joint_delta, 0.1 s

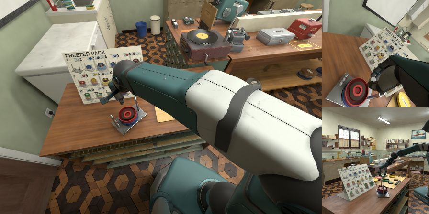R joints -75 7 102 34 7, 186 529 1007, -7 3 -100, 36 93 0, 13, tips 16 32 124, 21 60 125, 4 61 125. Torso joints 481. Base. Head 30 56. Camera 2 208 1421, 49 28 -83, 49 -87 0

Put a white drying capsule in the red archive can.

R500512529459500487t500509497i500493498m501497498 B500500500
